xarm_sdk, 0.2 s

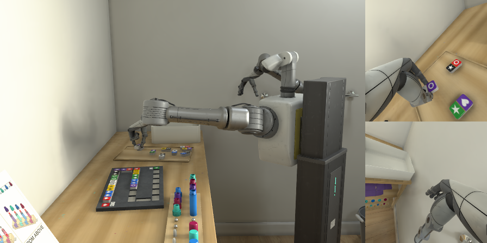R 547 -424 1060, 0 0 -100, 100 0 0, 104, tips 9 -10 133, 25 112 135, 7 113 135, -11 113 131. L 713 330 863, 0 0 -100, -92 -40 0, 10, tips 16 -32 134, 16 -68 136, 7 -47 70, -11 -45 61. Base. Camera -694 1424 1349, 69 -70 -20, -72 -70 -2
right.set_servo_cartesian([547.4, -424.3, 1060.4, -179.8, -0.1, 90.0])
right.set_gripper_position(850)
right.move_thumb(8.8, -10.0, 133.1)
right.move_index(24.9, 112.3, 134.9)
right.move_middle(6.5, 112.7, 135.3)
right.move_ring(-11.4, 113.1, 131.3)
left.set_servo_cartesian([712.7, 329.6, 863.4, -179.8, 0.2, -66.3])
left.set_gripper_position(80)
left.move_thumb(15.5, -31.8, 133.7)
left.move_index(16.3, -68.4, 135.5)
left.move_middle(7.4, -47.2, 69.6)
left.move_ring(-10.9, -45.1, 61.4)
base.move(0.0, 0.0, 0.0)

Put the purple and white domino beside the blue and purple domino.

right.set_servo_cartesian([547.1, -424.1, 1060.7, -179.9, -0.1, 90.0])
left.set_servo_cartesian([668.0, 369.2, 867.1, -179.9, 0.2, -63.5])
left.set_gripper_position(0)
left.move_thumb(16.3, -46.9, 129.7)
left.move_index(18.4, -54.0, 130.7)
left.move_middle(7.4, -47.6, 68.5)
left.move_ring(-10.9, -45.6, 60.4)
